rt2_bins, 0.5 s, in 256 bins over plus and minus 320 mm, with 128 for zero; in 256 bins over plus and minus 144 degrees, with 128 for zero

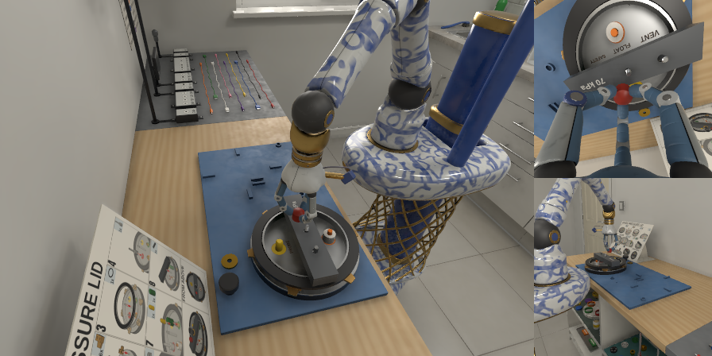R 473 260 139, 0 0 -100, 79 61 0, 22, tips 0 -19 146, 16 9 146, -18 10 146. Base. Camera 675 701 639, -20 -74 -64, -97 25 3

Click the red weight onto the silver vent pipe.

0 122 156 127 128 128 126 241 128 128 128 128 128 128 128 128 128 128 128 128
